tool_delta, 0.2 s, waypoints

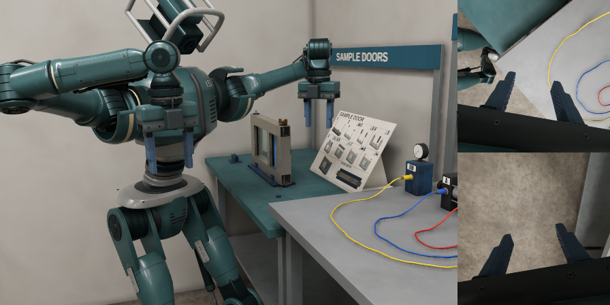R -123 213 843, 0 100 0, 89 0 46, 64. L 253 214 1264, 0 100 0, 82 0 -58, 54. Base. Camera 546, -1 22 97, 100 4 0

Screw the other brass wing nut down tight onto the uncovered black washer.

R500500501500500501500 L615541501500499500486 B500500500
